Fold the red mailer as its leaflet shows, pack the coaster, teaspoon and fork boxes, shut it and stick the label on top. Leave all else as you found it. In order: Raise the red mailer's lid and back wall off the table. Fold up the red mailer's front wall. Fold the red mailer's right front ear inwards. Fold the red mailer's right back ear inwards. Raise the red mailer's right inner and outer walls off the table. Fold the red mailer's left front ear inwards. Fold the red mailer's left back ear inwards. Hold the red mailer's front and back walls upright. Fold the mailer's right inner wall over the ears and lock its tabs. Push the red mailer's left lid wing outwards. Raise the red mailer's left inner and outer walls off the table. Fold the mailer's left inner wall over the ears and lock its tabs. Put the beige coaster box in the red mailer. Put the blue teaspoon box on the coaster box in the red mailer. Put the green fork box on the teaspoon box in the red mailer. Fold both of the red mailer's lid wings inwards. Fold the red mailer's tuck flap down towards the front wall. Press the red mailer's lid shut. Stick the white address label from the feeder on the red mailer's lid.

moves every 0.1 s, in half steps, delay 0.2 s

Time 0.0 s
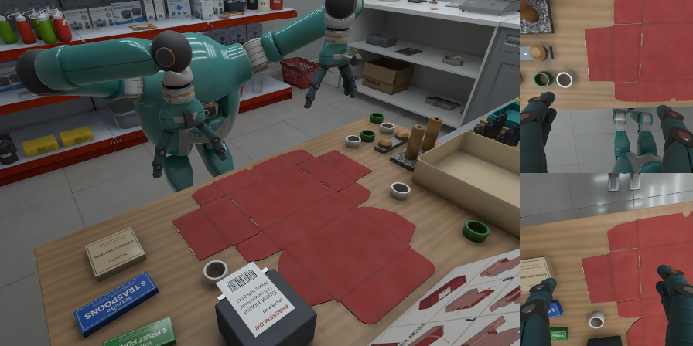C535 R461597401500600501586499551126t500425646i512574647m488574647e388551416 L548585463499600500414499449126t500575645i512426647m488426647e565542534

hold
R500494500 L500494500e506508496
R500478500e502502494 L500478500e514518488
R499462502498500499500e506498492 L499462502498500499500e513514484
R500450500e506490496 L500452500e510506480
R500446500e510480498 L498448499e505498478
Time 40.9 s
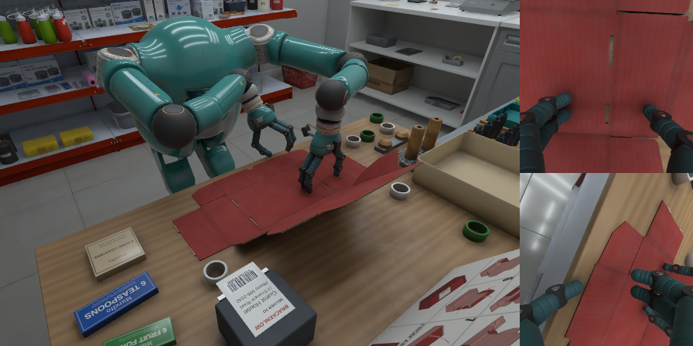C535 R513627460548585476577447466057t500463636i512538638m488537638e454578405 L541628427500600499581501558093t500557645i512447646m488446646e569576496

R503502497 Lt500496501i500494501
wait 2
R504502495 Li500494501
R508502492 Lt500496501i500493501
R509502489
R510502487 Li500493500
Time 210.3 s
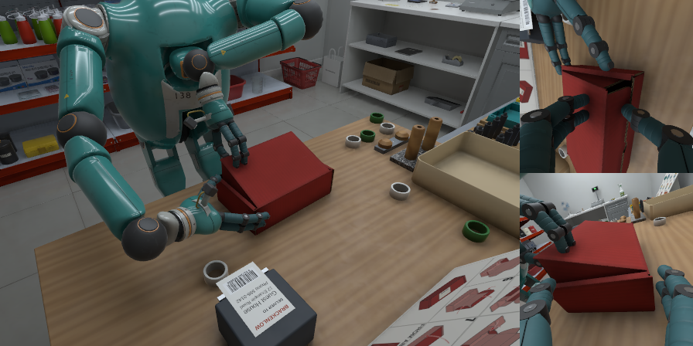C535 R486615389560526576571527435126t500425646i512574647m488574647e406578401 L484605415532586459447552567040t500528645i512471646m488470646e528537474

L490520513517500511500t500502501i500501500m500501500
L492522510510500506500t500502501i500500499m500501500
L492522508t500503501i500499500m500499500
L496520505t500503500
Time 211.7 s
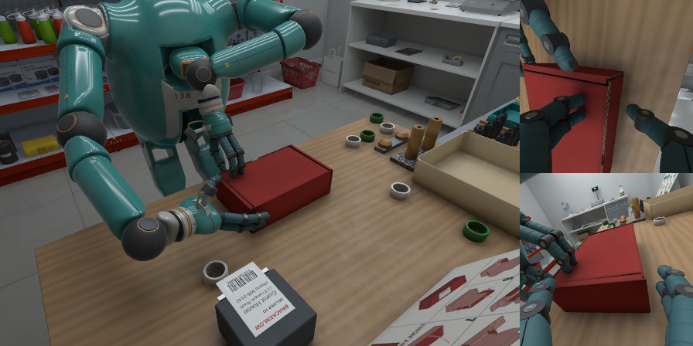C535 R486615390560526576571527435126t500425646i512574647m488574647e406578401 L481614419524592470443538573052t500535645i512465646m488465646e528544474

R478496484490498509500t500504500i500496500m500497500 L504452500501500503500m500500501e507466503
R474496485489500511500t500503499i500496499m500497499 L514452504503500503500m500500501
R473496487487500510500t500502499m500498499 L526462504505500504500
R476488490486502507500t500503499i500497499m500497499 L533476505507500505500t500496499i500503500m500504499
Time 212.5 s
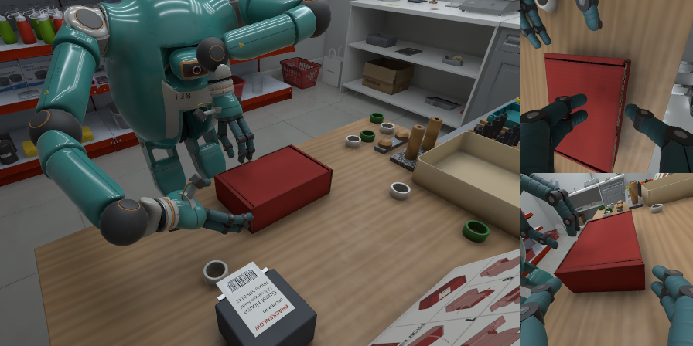C535 R478612385557542570568523430116t500433646i512566646m488566647e394575397 L487603420520595474441532574047t500532645i512468646m488469646e534537479

R474472505478508500500t500503500i500495500m500496500 L534496506509500504500t500494499i500506500m500505500
R475466503478508500500t500503500m500496500 L533492505507502505500t500502501i500500501m500499501
R474470505478508500500t500505500i500495500m500496500 L532496507507502505500i500499501
R472470504478508500500t500503499i500496500m500496499 L534494506507500505500t500502501i500500501m500500501
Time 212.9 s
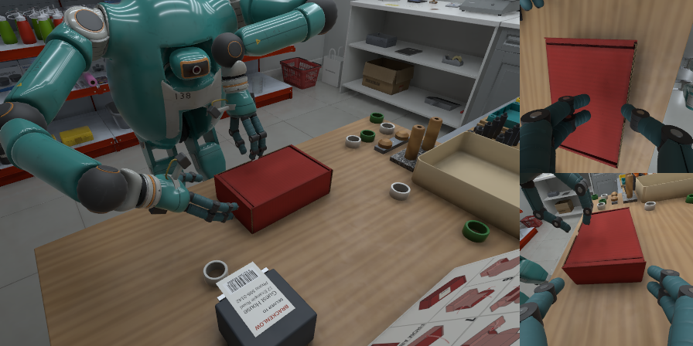C535 R473606385561554559564512424107t500436646i512560646m488561647e378569396 L494601421516597480441526576038t500527645i512472646m488472646e539536483

R475470503478508500500t500507499i500494500m500496499 L534494506507500505500m500500501
R478474502478508500500t500503500m500495500 L534494506507500505500t500496499i500504499m500503499
R482476497477508499500t500507500i500494500m500494500 L533494505507500505500t500497500i500503500m500503500
R489480491477508499500t500502500m500494500 L533494505507500505500t500495499i500504499m500505499
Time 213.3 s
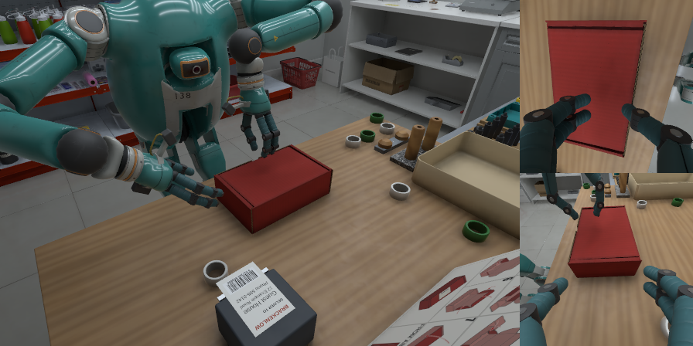C535 R467600385564563545558498419096t500442645i512555646m488556646e365563396 L501600423512598484440520578039t500528645i512472647m488472647e543536487

R495484485475510498500t500507500i500495500m500494500 L532496507507500505500t500498500i500502500m500502500
R501490477473510497500t500502500m500495500 L534494506507500505500t500496499i500504499m500504499
R505494472471508497500t500507500i500495500m500494500 L534494506507502505500t500501500i500499500m500499500
R510498470472508495500t500500501i500497500m500497500 L533494505507502505500t500496499i500503499m500504499
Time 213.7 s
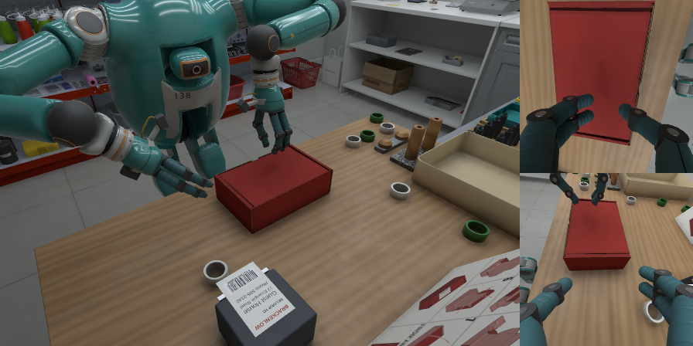C535 R465596383567569528553483417085t500447645i512549646m488549646e358557398 L508599424508599489440514579031t500524645i512476646m488476646e547536491

R511498468472508495500t500506500i500493500m500493500 L533494505507500505500t500499501i500502501m500502501
R511500468471510497500t500503500i500495500m500496500 L533496505507500503500t500496500i500503500m500503500
R513500469469510496500t500508499i500495500m500495500e501486498 L534496506507500503500t500499501i500502501m500501501
R514500467469508496500t500501500i500498500m500498500 L532494507507500505500t500497499i500502499m500503499
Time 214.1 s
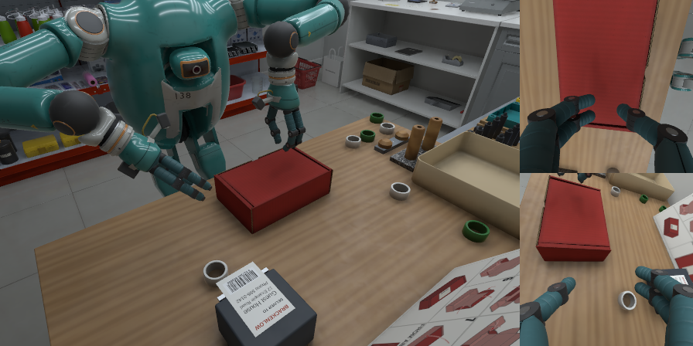C535 R466595376570571508547464419076t500451646i512544646m488544646e356554398 L515597425504600494440507580026t500521644i512478646m488479646e549536494

R514498467471508497500t500506500i500493500m500493500 L532494507507500505500t500493498i500506498m500506498
R513500469471510497500i500495500m500495500 L533494505507500505500t500498500i500502500m500502500
R511500468469510496500t500505500i500495500m500495500 L534494506507502505500t500496499i500504499m500503499
R512500466469508496500t500505500i500496500m500496500 L534494506507502505500t500502501i500499501m500499501
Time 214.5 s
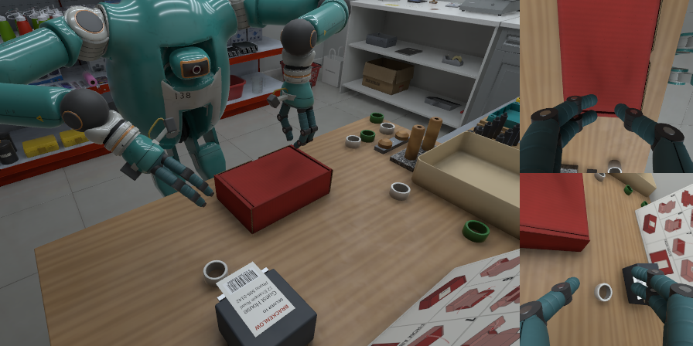C535 R469595368572569488541445427065t500457646i512539646m488539646e356553398 L523596427501600499440501580019t500518644i512481646m488482646e550536496

R514502467471508497500t500505500i500495500m500495500 L534494506507500505500t500497499i500503499m500503499e503492503
R514502467471508497500t500505500i500495500m500495500 L533494505507500505500t500501501i500501501m500501501
R514500467469510496500t500505500i500495500m500495500 L533494505507500505500t500498500i500502500m500501500
R514500467469510496500t500505500i500495500m500495500 L532494507507500505500t500501501i500501501m500501501
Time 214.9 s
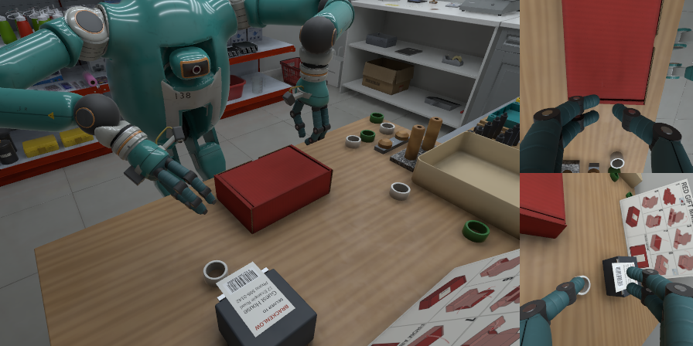C535 R472595361572562468535429439052t500464646i512533646m488533646e358556397 L530595429497600504440495580016t500516644i512483646m488483646e551535498

R514504467470510494500t500505500i500495500m500495500 L534496507507500503500t500498500i500501500m500502500
R515510465469508496500t500505500i500495500m500495500 L533494505507502503500t500493497i500506498m500506498
R515522465473508497500t500505500 L531494504507502505500t500499500i500501500m500501500
R513538475482506497500t500503499 L529494503507500505500t500497499i500504499m500503499
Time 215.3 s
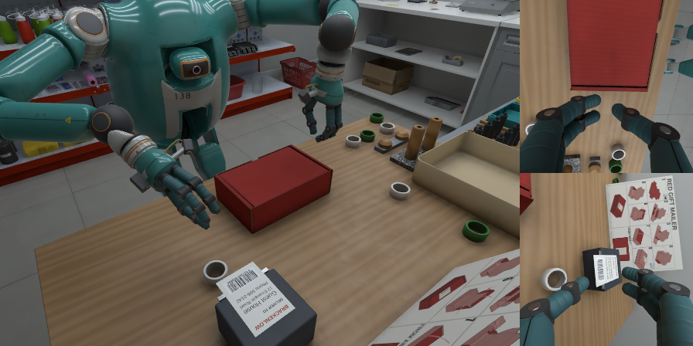C535 R475595353571550451528416454041t500469646i512527646m488527646e361564398 L537594430493599509441488580013t500515645i512485646m488485646e552535498

R511546485t500509498i500494499m500494499 L522498505t500502502i500499501m500499501
R505532493496502498500t500503500i500498500m500498500 L510498502502500501500t500498500i500502500m500502500
R503510499t500507499i500495499m500495499 Lt500503502i500498501m500498501
Rt500497501i500503501m500502501 L500500500t500497499i500503499m500503499
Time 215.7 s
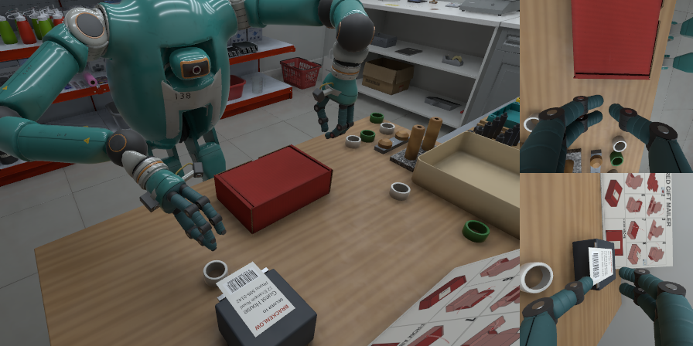C535 R478602347570542442525410465031t500475645i512523646m488523646e365574400 L543593431490599514442483579007t500512644i512488645m488488645e551535498

Lt500502501i500499501m500499501
Lt500497499i500502500m500502500
Rt500499500i500501500m500501500 Lt500502501i500498501m500499501
R501512498e503498499
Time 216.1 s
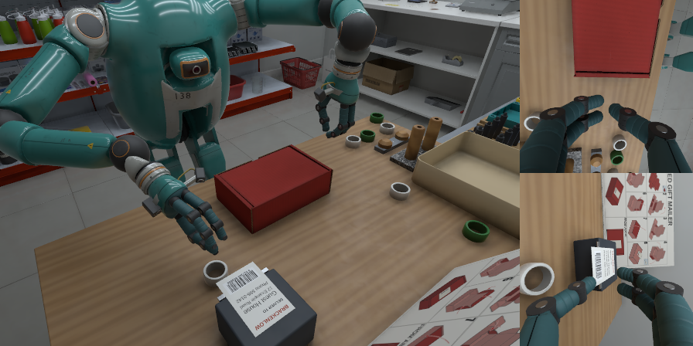C535 R478604347569541441525409466028t500477645i512523647m488522647e366576401 L543592431490599514442483579006t500512644i512489646m488489646e551535497

R503532497i500499500m500499500
R508544497t500502499i500498499m500498499
R511550494t500505499i500495499m500495499
R520534484t500501500i500499500m500499500
